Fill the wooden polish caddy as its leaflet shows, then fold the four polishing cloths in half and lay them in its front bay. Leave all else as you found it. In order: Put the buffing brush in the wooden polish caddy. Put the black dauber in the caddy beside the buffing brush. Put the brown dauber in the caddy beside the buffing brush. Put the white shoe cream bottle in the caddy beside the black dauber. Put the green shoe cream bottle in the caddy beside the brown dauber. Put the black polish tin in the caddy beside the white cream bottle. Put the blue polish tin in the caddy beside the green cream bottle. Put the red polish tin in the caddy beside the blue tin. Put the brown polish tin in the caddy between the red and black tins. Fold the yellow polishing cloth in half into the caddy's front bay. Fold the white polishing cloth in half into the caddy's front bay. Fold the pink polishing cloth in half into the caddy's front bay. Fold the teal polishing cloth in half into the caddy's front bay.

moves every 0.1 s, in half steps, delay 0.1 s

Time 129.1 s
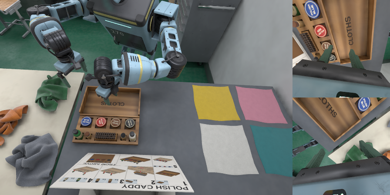C556 R420646374500600500454500411110e374604435 L463659351500600499546500589053e536617373

B498507504
B497510506
B496514508
B495516510
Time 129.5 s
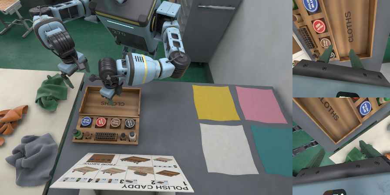C556 R426647372500600500455500411110e379604432 L470659351500600499544500590053e543617374

B494519511
B493522513
B493524514
B492526516
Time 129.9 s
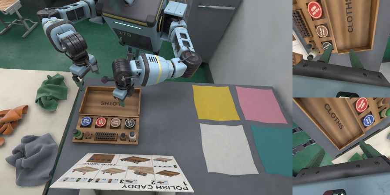C556 R441646370500600500459500409110e391604428 L485659349500600499541500591053e557617375

B491528517
B490530518
B490532519
B490534521
